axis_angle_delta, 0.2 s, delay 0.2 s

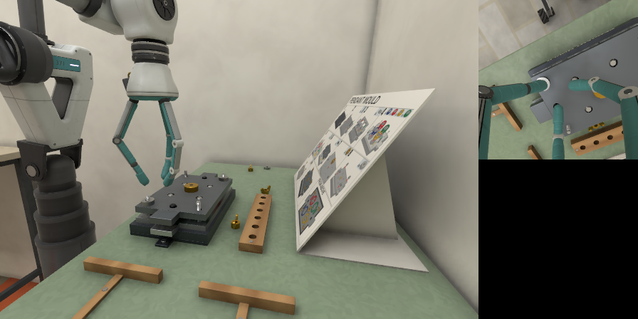R 467 -190 919, 0 0 -100, 83 55 0, 34, tips 0 -24 200, 20 11 200, -20 12 199. Base. Camera 700 -579 1066, -19 95 -24, 98 20 2

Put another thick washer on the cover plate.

position: 6.7 11.0 0.3; rotation: 0.49 -0.40 0.77 0.1; gripper: 3.5; thumb: 0.0 0.0 0.0; index: 0.0 0.0 0.0; middle: 0.0 -0.1 0.0
base: 0.0 0.0 0.0
